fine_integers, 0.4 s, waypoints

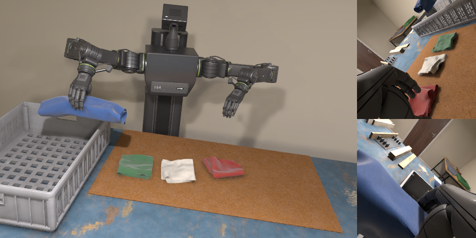R 624 -379 264, 10 -3 -99, 97 -24 11, 58, tips 16 -2 105, 17 69 106, 3 68 106, -10 68 102, -23 64 91. L 445 231 178, 13 -11 -99, -75 63 -17, 40, tips 13 -13 104, 18 -66 105, 3 -65 105, -11 -66 102, -23 -68 92. Base. Camera 1887 -232 807, -90 15 -41, 12 99 10
62397,-37906,26354,24064,18824,980,5826,1617,-204,10458,1721,6927,10555,343,6837,10564,-1028,6799,10240,-2290,6428,9128,44497,23118,17753,-12930,27781,-2419,3999,1266,-1290,10436,1797,-6558,10497,329,-6540,10532,-1071,-6627,10237,-2323,-6771,9184,0,0,0

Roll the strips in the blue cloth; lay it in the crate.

62352,-37821,26500,24028,18796,1007,4356,1432,3413,10139,1697,5116,10239,389,5659,10260,-983,6358,10211,-2280,6253,9129,44447,23191,17755,-12930,27782,-2440,4000,1275,-1298,10438,1784,-6511,10579,345,-6585,10515,-1013,-6654,10182,-2289,-6773,9195,-189,-818,52
